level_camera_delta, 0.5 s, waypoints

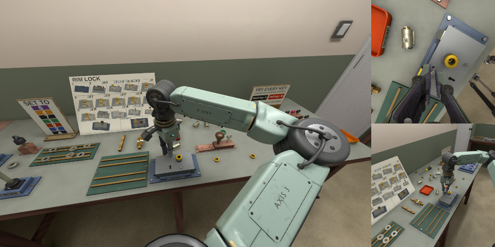R -67 414 350, 0 100 0, 59 0 -81, 8. Base. Camera 490, 0 61 79, 100 0 0

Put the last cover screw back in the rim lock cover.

R500505500500500500498 B500500500
